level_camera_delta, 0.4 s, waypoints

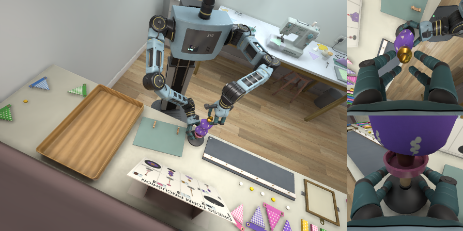R 306 896 401, 34 34 -88, -93 0 -36, 59, tips 19 -38 131, 19 38 131, -19 39 131, -19 -37 131. L 324 666 403, 1 100 0, -8 0 100, 35, tips 18 25 131, 19 -26 131, -19 -15 129, -19 16 129. Base. Camera 937, 14 85 51, 99 -16 0

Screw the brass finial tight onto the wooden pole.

R499509500501500501501t500500500i500500500m500496500r500501500 L489501514500376501501t500501500i500500500m500491502r500509503 B500500500
